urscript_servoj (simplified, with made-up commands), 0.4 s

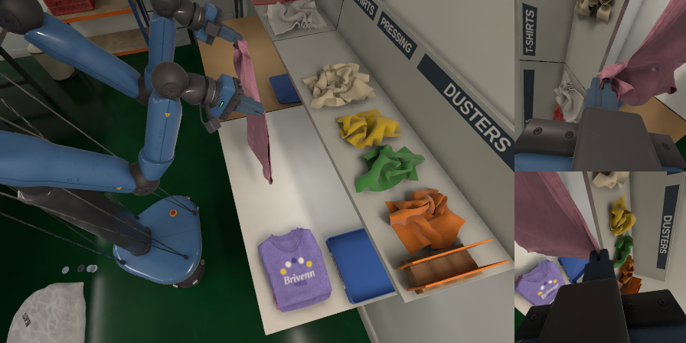R joints -16 29 125 -13 -98 -83, 633 -112 535, 83 0 -56, 56 0 83, 3. L joints -3 29 127 -3 -102 -79, 632 195 546, 82 1 -58, -57 -18 -80, 4. Torso joints 831. Base. Camera 547 -572 1002, 8 51 -86, 98 -21 -3
right: servoj([-0.2742, 0.4979, 2.1749, -0.2260, -1.7116, -1.4499])
right: rq_move(248)
left: servoj([-0.0609, 0.5146, 2.2207, -0.0578, -1.7794, -1.3701])
left: rq_move(245)
set_torso([0.831])
set_base([0.000, 0.000, 0.0000])

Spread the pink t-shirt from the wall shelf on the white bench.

right: servoj([-0.2743, 0.4968, 2.1757, -0.2258, -1.7104, -1.4500])
right: rq_move(255)
left: servoj([-0.0629, 0.5170, 2.2191, -0.0591, -1.7803, -1.3695])
left: rq_move(255)
